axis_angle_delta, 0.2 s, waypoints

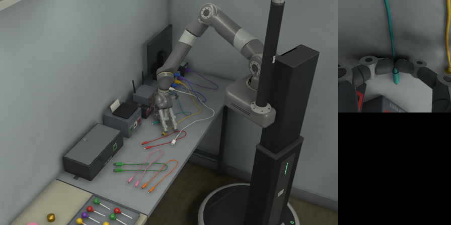R 523 239 5, -3 16 -99, -97 23 7, 2, tips 0 -14 158, 30 124 157, 0 11 160, -30 123 158. Base. Camera -971 1521 1523, 60 -54 -60, -66 -75 1

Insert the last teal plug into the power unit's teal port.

position: 0.0 0.0 -0.1; rotation: 0.43 0.85 -0.31 0.1; gripper: 0.0; thumb: 0.0 0.4 0.0; index: 0.0 0.1 -0.1; middle: 0.0 -0.5 0.0; ring: 0.0 0.2 -0.1
base: 0.0 0.0 0.0
